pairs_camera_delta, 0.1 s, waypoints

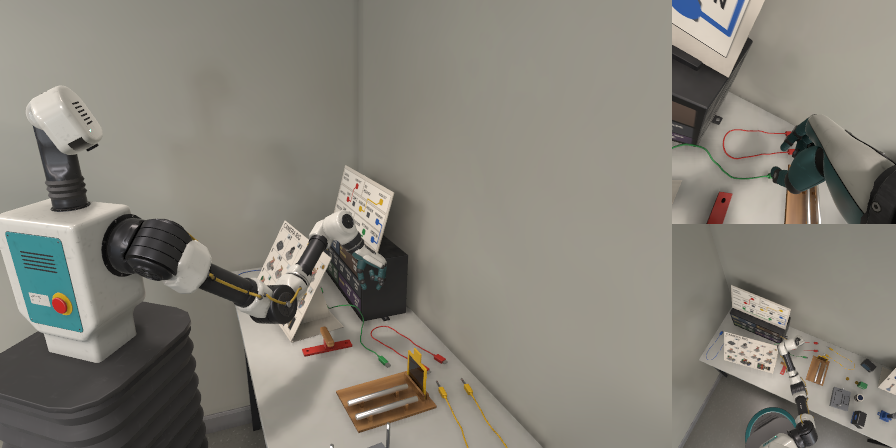R 108 187 1322, -3 97 26, 100 1 7, 15, tips 15 25 124, 15 68 125, 7 43 73, -10 41 66, -21 39 60. Base. Camera 824, -2 -94 -33

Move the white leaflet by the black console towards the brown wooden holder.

position x=+0 y=+0 z=+1 rotation rx=-0.3 ry=-0.1 rz=+0.1 grip=+1 thumb thumb_x=+0 thumb_y=+1 thumb_z=+0 index index_x=+1 index_y=+0 index_z=+0 middle middle_x=+0 middle_y=+0 middle_z=+0 ring ring_x=+0 ring_y=+0 ring_z=+0 little little_x=+0 little_y=+0 little_z=+0 | base forward=-18 left=-6 turn_left=+1.7
